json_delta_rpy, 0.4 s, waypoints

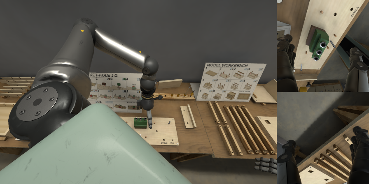R 518 -432 122, 0 0 -100, 0 100 0, 126, tips 0 -75 145, 23 74 147, 0 74 147, -23 74 147. L 339 198 151, -21 -16 -97, -48 -85 24, 126, tips 0 75 146, 23 -74 146, 0 -74 147, -23 -74 146. Base. Head 42 53. Camera 111 49 736, 45 40 -80, 67 -75 0

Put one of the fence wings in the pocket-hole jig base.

{"right": {"position": {"x": -0.1, "y": 0.0, "z": 0.1}, "thumb": {"thumb_x": 0.0, "thumb_y": 0.1, "thumb_z": 0.0}, "index": {"index_x": 0.0, "index_y": -0.1, "index_z": 0.0}, "middle": {"middle_x": 0.0, "middle_y": -0.1, "middle_z": 0.0}, "ring": {"ring_x": 0.0, "ring_y": -0.1, "ring_z": 0.0}}, "left": {"position": {"x": 30.3, "y": -24.9, "z": 2.3}, "rotation": {"roll": 2.8, "pitch": -0.1, "yaw": 9.3}, "grip": 0.83, "thumb": {"thumb_x": 0.0, "thumb_y": -13.0, "thumb_z": -1.0}, "index": {"index_x": 0.0, "index_y": 14.0, "index_z": 0.3}, "middle": {"middle_x": 0.0, "middle_y": 16.6, "middle_z": -0.2}, "ring": {"ring_x": 0.0, "ring_y": 14.1, "ring_z": 0.2}}, "base": {"forward": -0.1, "left": 0.0, "turn_left": 0.0}, "head": {"pan": -0.1, "tilt": 0.0}}
